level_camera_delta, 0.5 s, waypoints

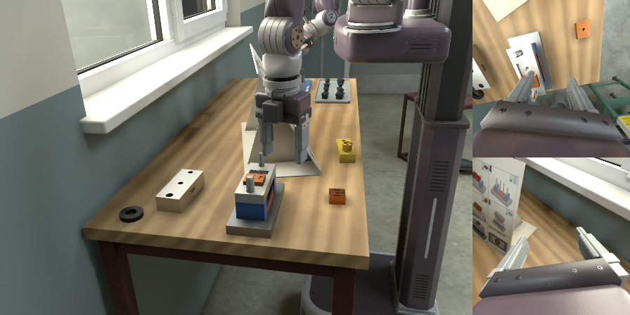R 138 271 1462, -81 44 -39, -54 -30 79, 94. L 76 328 738, 2 100 3, 80 0 -60, 66. Base. Camera 471, -2 41 91, 100 6 0

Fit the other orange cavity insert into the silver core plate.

R500500500 L566535507507566491500 B500500500
